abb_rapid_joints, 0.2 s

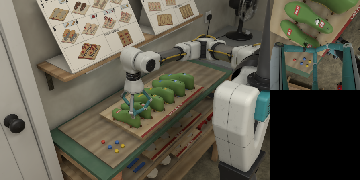R joints 78 34 -80 121 80 -98 -95, 493 -48 76, 0 0 -100, -100 0 0, 0, tips 0 -4 167, 6 4 167, -5 4 167. Torso joints 319. Base. Camera -148 606 785, 59 -61 -53, -74 -67 -5
MoveAbsJ [78.4,33.9,-79.8,121.4,79.8,-97.9,-94.6], vmax, fine, tool0;
g_MoveTo 0.0;
Set_thumb [0.0,-3.8,166.6];
Set_index [5.7,3.9,167.4];
Set_middle [-5.3,3.8,167.5];
Set_torso [318.6];
Set_base [0.0,0.0,0.0];

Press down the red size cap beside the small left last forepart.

MoveAbsJ [77.5,33.9,-80.5,121.1,78.9,-97.2,-94.9], vmax, fine, tool0;
Set_thumb [0.0,1.7,164.0];
Set_index [-1.3,-1.1,163.4];
Set_middle [1.6,-1.2,163.5];
Set_base [-0.2,0.1,0.0];
